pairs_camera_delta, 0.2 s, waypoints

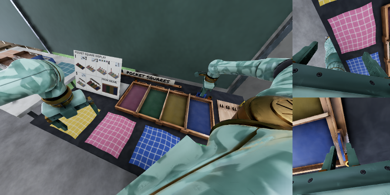R 404 -31 714, 1 67 74, 35 -70 63, 24. L -261 87 397, 0 67 74, 82 -43 39, 110. Base. Head -35 48. Camera 1385, 0 -67 -74

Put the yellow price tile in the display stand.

R: position x=+2 y=-17 z=-20 rotation rx=-0.1 ry=+0.0 rz=+0.0 | L: position x=+0 y=+0 z=+0 | base forward=+0 left=+0 turn_left=+0.0
